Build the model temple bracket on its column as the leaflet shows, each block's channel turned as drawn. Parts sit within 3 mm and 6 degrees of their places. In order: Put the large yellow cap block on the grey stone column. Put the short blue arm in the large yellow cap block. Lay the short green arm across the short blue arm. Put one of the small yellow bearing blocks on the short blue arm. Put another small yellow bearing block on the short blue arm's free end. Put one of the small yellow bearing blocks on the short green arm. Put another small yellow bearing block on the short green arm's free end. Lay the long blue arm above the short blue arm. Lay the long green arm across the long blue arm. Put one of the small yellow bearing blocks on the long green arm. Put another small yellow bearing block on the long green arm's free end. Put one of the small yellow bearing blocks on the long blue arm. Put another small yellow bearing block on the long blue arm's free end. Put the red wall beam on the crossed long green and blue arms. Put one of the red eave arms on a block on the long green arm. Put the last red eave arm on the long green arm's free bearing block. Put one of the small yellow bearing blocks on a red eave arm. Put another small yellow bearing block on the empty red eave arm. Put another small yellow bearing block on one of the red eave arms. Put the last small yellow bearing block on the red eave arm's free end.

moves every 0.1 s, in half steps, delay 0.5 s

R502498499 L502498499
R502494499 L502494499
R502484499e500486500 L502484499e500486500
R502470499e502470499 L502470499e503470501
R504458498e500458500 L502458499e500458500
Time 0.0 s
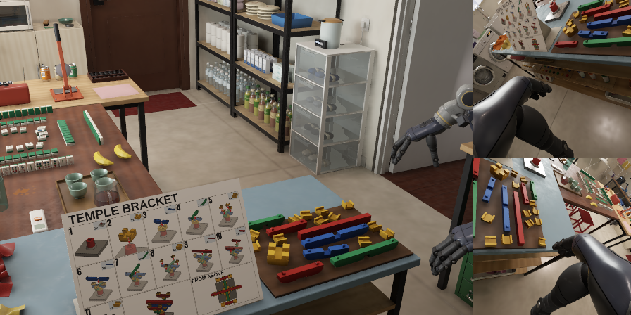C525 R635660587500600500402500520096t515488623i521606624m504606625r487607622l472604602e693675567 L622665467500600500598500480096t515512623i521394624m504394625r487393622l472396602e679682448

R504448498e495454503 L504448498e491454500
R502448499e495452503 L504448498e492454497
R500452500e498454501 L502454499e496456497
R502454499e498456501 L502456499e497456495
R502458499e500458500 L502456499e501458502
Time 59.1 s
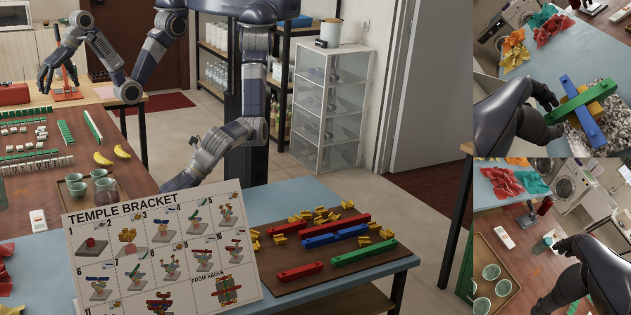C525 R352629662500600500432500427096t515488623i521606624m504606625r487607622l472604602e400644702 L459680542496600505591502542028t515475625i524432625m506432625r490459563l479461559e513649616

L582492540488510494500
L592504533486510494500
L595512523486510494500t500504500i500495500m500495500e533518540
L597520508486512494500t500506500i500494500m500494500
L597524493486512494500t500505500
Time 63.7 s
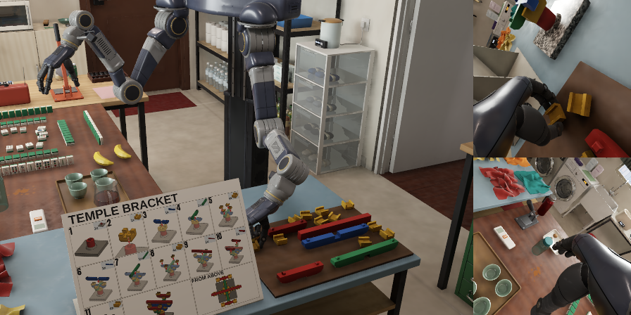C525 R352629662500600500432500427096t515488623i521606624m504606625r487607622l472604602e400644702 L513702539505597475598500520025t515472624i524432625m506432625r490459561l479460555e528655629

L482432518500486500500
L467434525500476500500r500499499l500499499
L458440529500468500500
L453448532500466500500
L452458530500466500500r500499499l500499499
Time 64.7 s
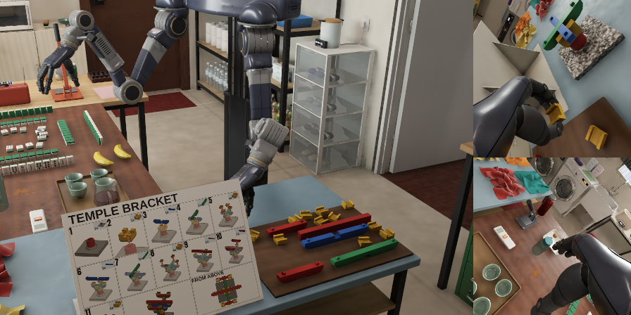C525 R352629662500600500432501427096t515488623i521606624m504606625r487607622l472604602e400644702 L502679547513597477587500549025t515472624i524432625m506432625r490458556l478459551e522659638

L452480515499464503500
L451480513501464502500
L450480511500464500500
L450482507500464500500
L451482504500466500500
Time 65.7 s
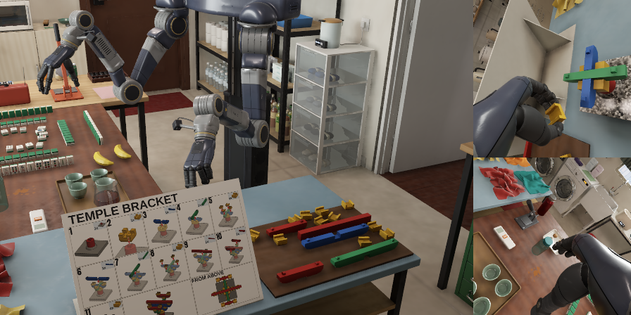C525 R352629662500600500432500427096t515488623i521606624m504606625r487607622l472604602e400644702 L475667555524597490537501593025t515472624i524432625m506432625r490457556l478458551e513658636

L449490491500464500500
L450494489500466500500
L448498485499466503500
L450504484499466503500
L456512483498468501500
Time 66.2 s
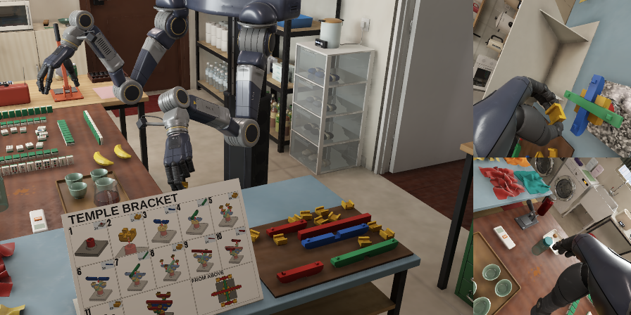C525 R352629662500600500432500427096t515488623i521606624m504606625r487607622l472604602e400644702 L460663554525597497503502600025t515472624i524432625m506432625r490457556l478458551e503652624

L464524486498474501500
L472534489498482501500
L487536495498490501500
L496530500
L501518502
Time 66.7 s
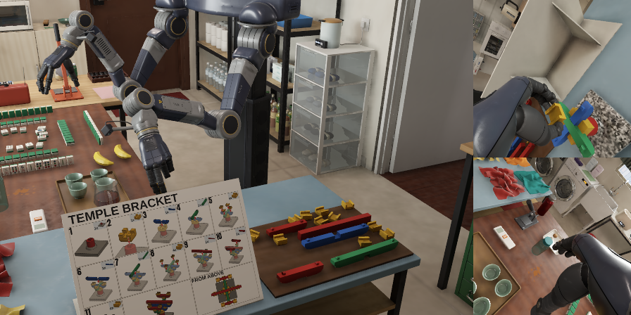C525 R352629662500600500432500427096t515488623i521606624m504606625r487607622l472604602e400644702 L446664549524597505470502596025t515472624i524432625m506432625r490457556l478458551e487641616

hold
hold
L503498501501498502500
hold
L501498502500500500500
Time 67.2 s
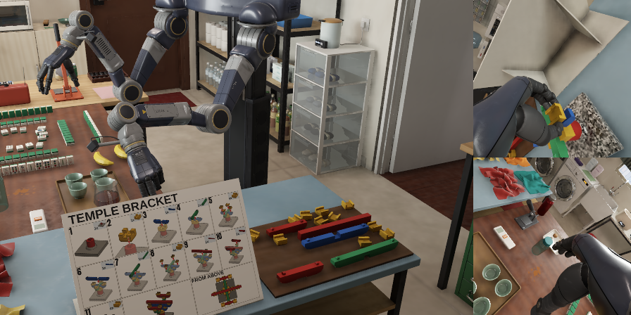C525 R352629662500600500432500427096t515488623i521606624m504606625r487607622l472604602e400644702 L442673548523597506462503592025t515472624i524432625m506432625r490457556l478458551e483638616

hold
L503500501499498498500
L502502499
L502504499
L503504501
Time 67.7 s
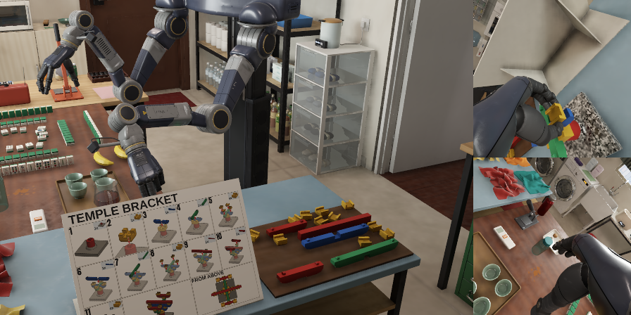C525 R352629662500600500432501427096t515488623i521606624m504606625r487607622l472604602e400644702 L442673548523597507461502592025t515472624i524432625m506432625r490457556l478458551e483638616

L504504503
L503506501
L501506502
L500504504
hold
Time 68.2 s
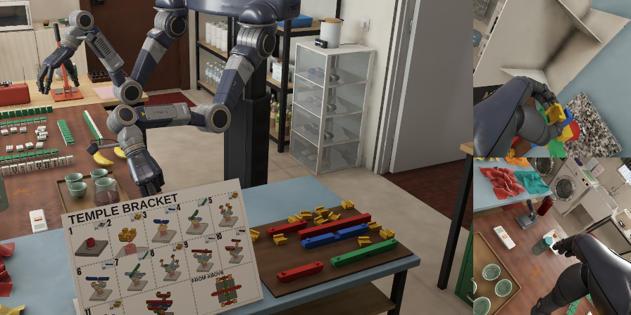C525 R352629662500600500432500427096t515488623i521606624m504606625r487607622l472604602e400644702 L442674547523597507460503592025t515472624i524432625m506432625r490457556l478458551e482638615

hold
hold
Lt501493499i500504499m500504499
Lt499500500i500501500m500501500
Lt500501500i500498500m500498500
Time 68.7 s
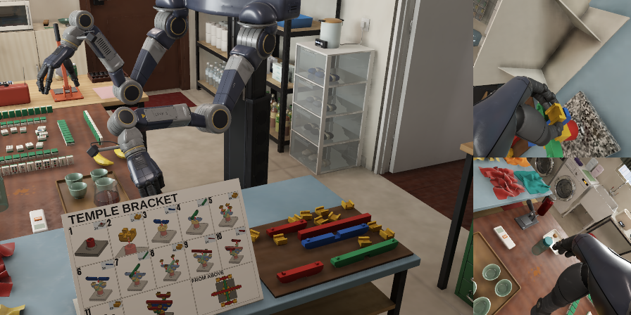C525 R352629662500600500432500427096t515488623i521606624m504606625r487607622l472604602e400644702 L442675548523597507460503592025t515472624i524432625m506432625r490457556l478458551e483638616

Lt500502500i500497500m500497500
Lt500503500i500496500m500496500
Li500496500m500497500
Lt500504500i500499500r500500503l500502503
Lt500504500i500499500r500501504l500501503
Lr500502507l501502505
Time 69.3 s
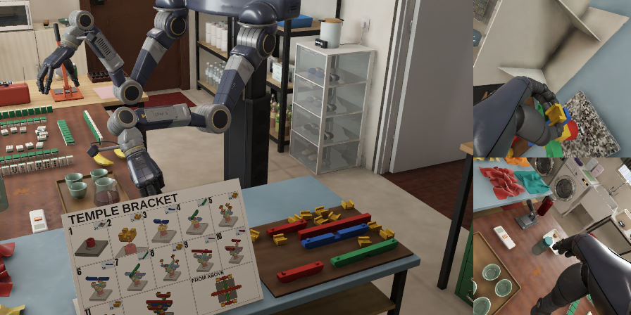C525 R352629662500600500432500427096t515488623i521606624m504606625r487607622l472604602e400644702 L442675548523597507460503592029t515474624i524430625m506430625r490457556l478458551e483638616

Ll501500503
Lr500499503l500500503
Lr500500502l500500502
L503486501r500500502
L504466503500498500500l500500501
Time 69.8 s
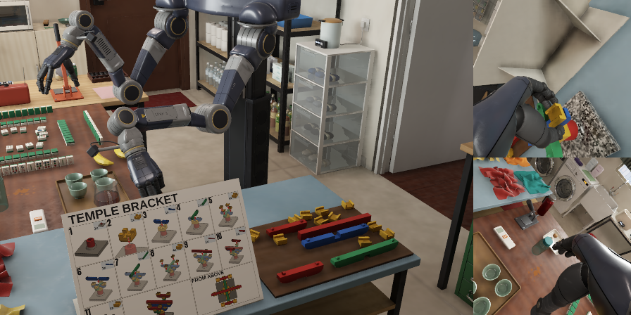C525 R352629662500600500432500427096t515488623i521606624m504606625r487607622l472604602e400644702 L442675548523597507460503592037t514479624i524427625m506427625r490458559l478459554e483638616

L521454501500494500500r500501501l500500501
L548456503499488503500r500501501
L578468505499480503500
L600482505497474504500l501501501
L609494505498472505500
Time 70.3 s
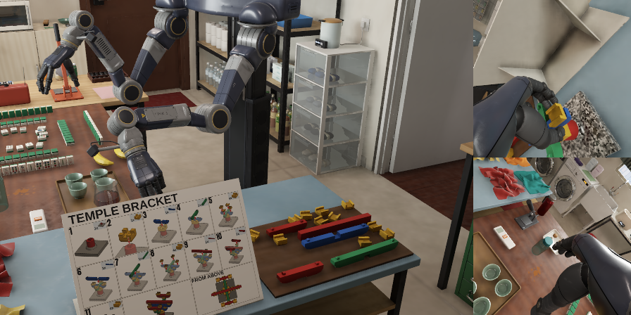C525 R352629662500600500432501427096t515488623i521606624m504606625r487607622l472604602e400644702 L442673548523597507460503592038t514480624i524426625m506427625r490459565l478460558e482637615

L612502506500470504500
L614506505499470503500
L614508505497470504500
L612510506497470504500
L613510508496470502500e545518514
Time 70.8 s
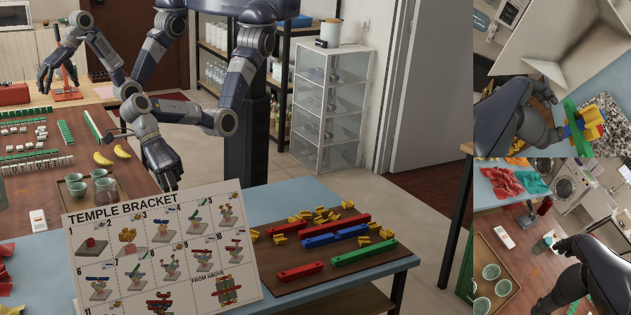C525 R352629662500600500432501427096t515488623i521606624m504606625r487607622l472604602e400644702 L460665549519598509445503584038t514480624i524426625m506427625r490460566l478461559e492644617

L613510508496470502500
L612510506496470502500
L612510506496470502500
L612508506496470502500
L610508507496470502500
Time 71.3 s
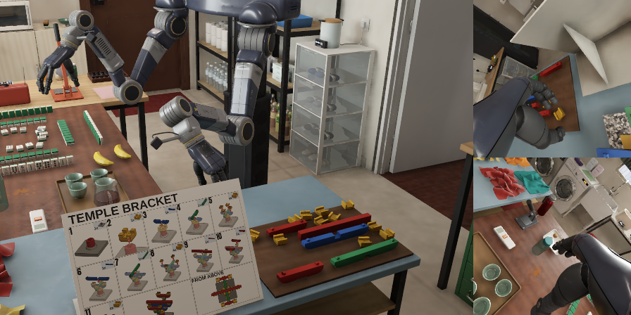C525 R352629662500600500432501427096t515488623i521606624m504606625r487607622l472604602e400644702 L491667550512599511424502565038t514480624i524426625m506427625r490460566l479461559e505651622

L610510507496470502500
L613510508496470502500
L613510508496470500500
L611508509496470500500
L610508507494470501500
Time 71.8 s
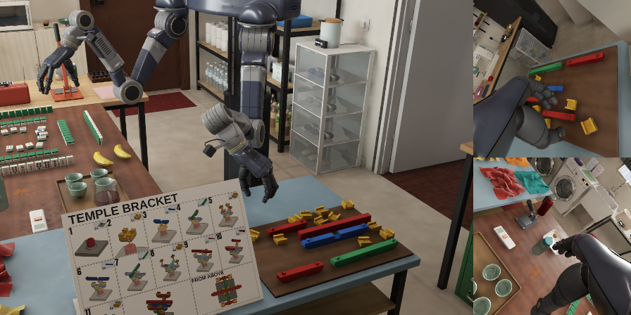C525 R352629662500600500432501427096t515488623i521606624m504606625r487607622l472604602e400644702 L521670552506599510408501540038t514480624i524426625m506427625r490460566l479461559e513654625

L610510507494470501500
L611510509496472500500
L611508509496472500500
L610508507495470498500
L610512507496470497500
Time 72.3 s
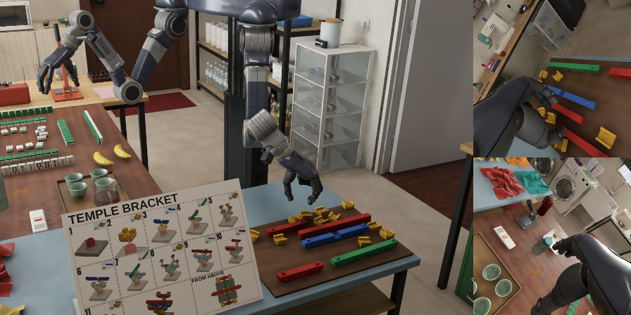C525 R352629662500600500432500427096t515488623i521606624m504606625r487607622l472604602e400644702 L552673553501600508401500512038t514480624i524426625m506427625r490460566l479461559e520653624

L608518508496470497500e547474473
L604526508495472498500
L597534508495474498500
L579542506496478497500
L556548506496484497500
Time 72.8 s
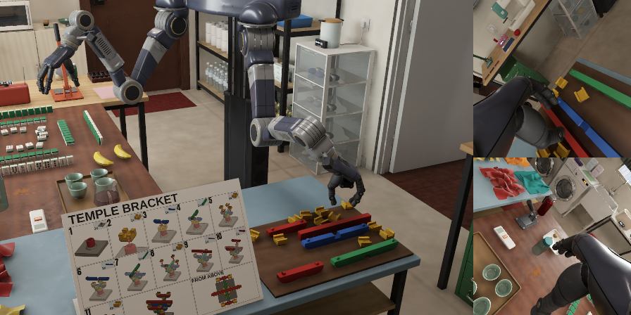C525 R352629662500600500432500427096t515488623i521606624m504606625r487607622l472604602e400644702 L582676555499600504401500484038t514480624i524426625m506427625r490460566l479461559e528648617

L533548504497490499500
L517540503
L505526502
L501510502499500498500
hold
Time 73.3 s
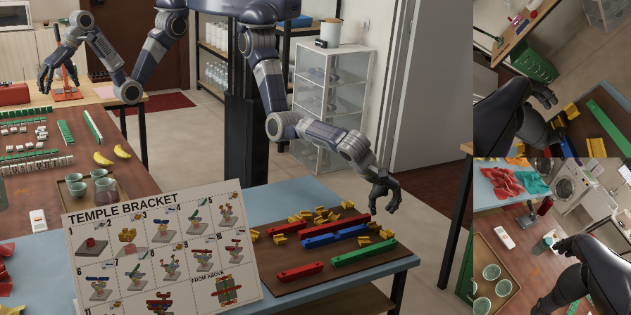C525 R353629662500600500432500427096t515488623i521606624m504606625r487607622l472604602e400644702 L608686556500600501408500461038t514480624i524426625m506427625r490460566l479461559e540640611

hold
hold
hold
L497498504
hold
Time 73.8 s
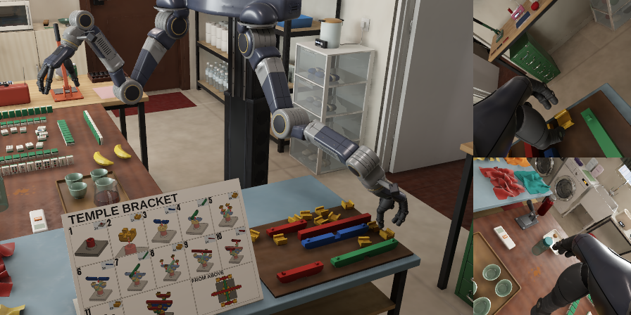C525 R352629662500600500432501427096t515488623i521606624m504606625r487607622l472604602e400644702 L611694556500600500409500458038t514480624i524426625m506427625r490460566l479461559e542639611

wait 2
L500508504
L500518504
L500524504
L499522503
L499520503
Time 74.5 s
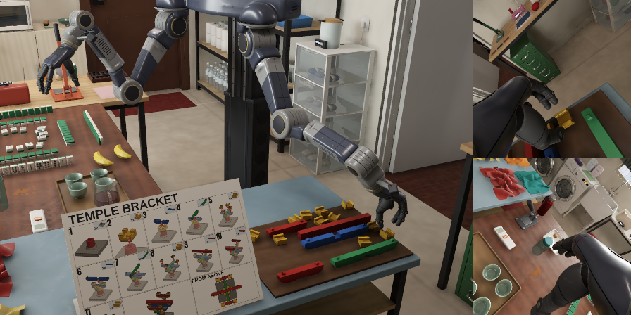C525 R352629662500600500432500427096t515488623i521606624m504606625r487607622l472604602e400644702 L611694557500600500409500458038t514480624i524426625m506427625r490460566l479461559e542639611

L501516502
L501512502
L499506503
L499502503
hold
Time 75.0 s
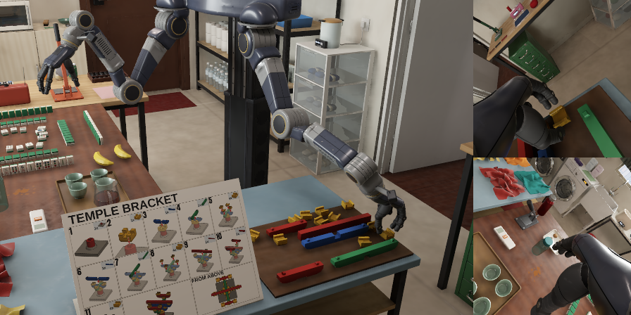C525 R352629662500600500432500427096t515488623i521606624m504606625r487607622l472604602e400644702 L611700557500600500409500458038t514480624i524426625m506427625r490460566l479461559e542639611

hold
Lt501496500i500504500m500504500
Lt501495500m500505500
Li500504500
Lt500496500i500504500m500505500
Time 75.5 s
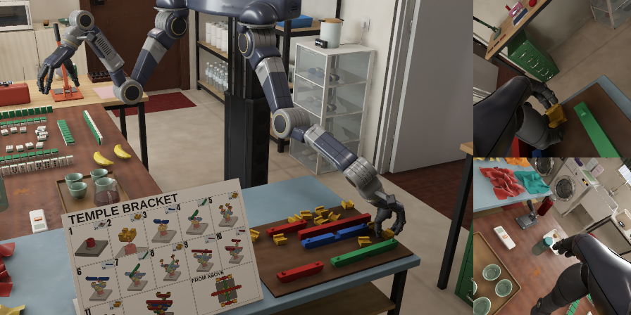C525 R352629662500600500432500427096t515488623i521606624m504606625r487607622l472604602e400644702 L611702557500600500409500458038t514480624i524426625m506427625r490460566l479461559e543639611

Lt500497500i500504500m500505500
Lt500501500i500504500m501500500
Lt500497499i499500500m500501499
Lt501490497i499502499m500504498r500499498l500500498
Lt501484496i499505499m499507498r500500497
Lt501485496i499507498r500500497l501500497
